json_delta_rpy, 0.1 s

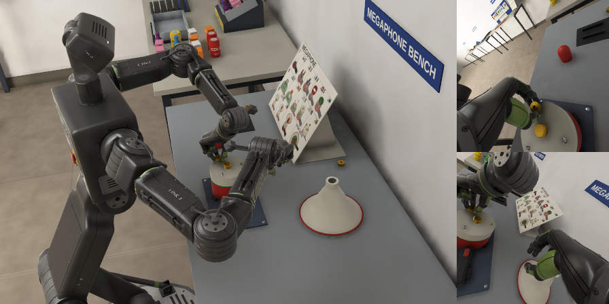R 448 -223 203, 14 15 -98, 70 68 21, 19, tips 15 30 124, 24 64 125, 6 64 125, -10 40 66, -21 39 59. L 369 16 121, -1 0 -100, 39 -92 0, 15, tips 15 -30 124, 24 -59 125, 5 -60 125, -10 -43 56, -22 -42 51. Base. Camera -138 -1291 1163, 31 74 -59, 89 -44 -8

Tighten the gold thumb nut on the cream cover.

{"left": {"position": {"x": -0.4, "y": 0.1, "z": 0.0}, "rotation": {"roll": 0.0, "pitch": 0.1, "yaw": 0.7}, "grip": 0.00, "thumb": {"thumb_x": -0.5, "thumb_y": 5.5, "thumb_z": 3.0}, "index": {"index_x": 0.6, "index_y": -3.9, "index_z": 2.4}, "middle": {"middle_x": 0.2, "middle_y": -3.3, "middle_z": 1.4}}}
